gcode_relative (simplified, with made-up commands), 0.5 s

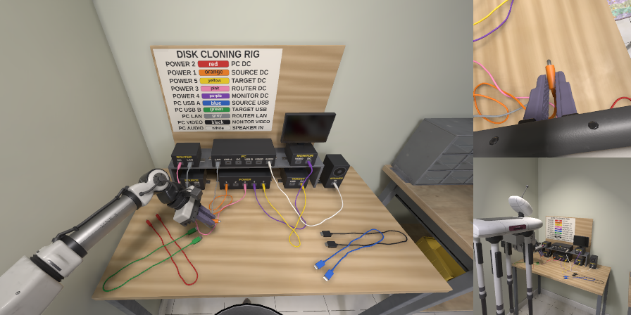R 577 155 143, 8 -63 -77, -99 -11 -1, 10. Base. Camera 255 14 671, 78 13 -61, 16 -99 0

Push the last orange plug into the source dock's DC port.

G91 G1 X13.1 Y68.9 Z5.8 A0.0 B0.4 C35.7 S0.3
